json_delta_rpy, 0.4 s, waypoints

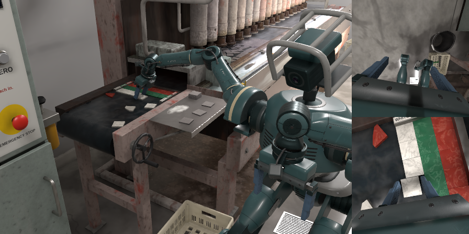R 63 -846 816, 10 -42 -90, -97 -22 0, 54. L 395 132 930, 0 0 -100, 0 -100 0, 110. Base. Camera 955 395 1433, -61 -66 -44, -73 68 -2

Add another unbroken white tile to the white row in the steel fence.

{"right": {"position": {"x": -13.9, "y": -1.7, "z": 5.8}, "rotation": {"roll": -2.4, "pitch": 9.8, "yaw": -0.2}}, "left": {"position": {"x": 0.1, "y": 0.0, "z": 0.0}}}
